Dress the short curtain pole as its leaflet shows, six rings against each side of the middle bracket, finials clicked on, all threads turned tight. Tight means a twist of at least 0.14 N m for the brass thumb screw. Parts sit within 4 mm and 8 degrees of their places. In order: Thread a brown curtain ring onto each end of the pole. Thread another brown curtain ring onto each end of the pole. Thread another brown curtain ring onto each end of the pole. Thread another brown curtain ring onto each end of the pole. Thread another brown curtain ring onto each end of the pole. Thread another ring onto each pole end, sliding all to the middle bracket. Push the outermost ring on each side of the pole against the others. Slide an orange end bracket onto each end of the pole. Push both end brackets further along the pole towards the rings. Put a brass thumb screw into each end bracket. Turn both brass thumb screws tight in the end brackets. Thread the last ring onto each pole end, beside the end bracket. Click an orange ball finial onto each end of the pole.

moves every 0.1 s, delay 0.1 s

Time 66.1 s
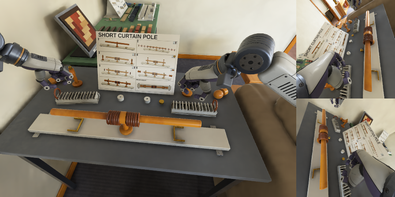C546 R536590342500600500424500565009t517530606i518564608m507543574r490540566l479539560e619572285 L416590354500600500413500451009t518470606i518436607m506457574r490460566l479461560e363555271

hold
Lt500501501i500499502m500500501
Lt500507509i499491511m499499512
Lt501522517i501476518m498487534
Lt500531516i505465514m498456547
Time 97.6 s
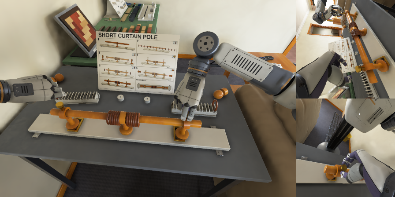C546 R533599330500600500456500410018t515531624i524564625m507562625r490543556l478542551e601564303 L417589341490574566402505479022t515479624i515427625m506457574r490460566l479461559e359544235

Lt500501501i500498501m500500501
Lt500508502i501490502m500499512
Lt500519502i502480502m499487534
Lt500527499i504475499m498458547
Lt500525497i507478497m499446538
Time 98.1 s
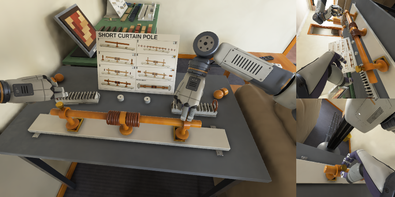C546 R533599330500600500456500410018t515531624i524564625m507562625r490543556l478542551e601564303 L417589341490574566402505479045t515492626i517412628m505452598r490460566l479461559e359544235

Li507486497m502452517
Lm502473502
Lm502488499
hold
